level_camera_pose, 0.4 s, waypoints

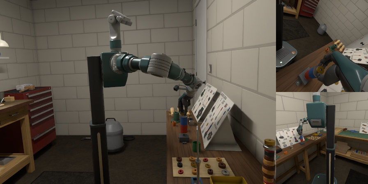R 264 334 1319, 0 100 0, -27 0 96, 21, tips 15 29 124, 24 65 125, 6 64 125, -10 41 57, -22 41 52. Base. Camera 515, -1 14 99, 100 5 0
R566584580500600500473500596021t500500500i500500500m500500500r500500500l500500500 B500500500

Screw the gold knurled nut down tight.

R566583580500600501538499593006t503517495i498490497m500492496l500500499
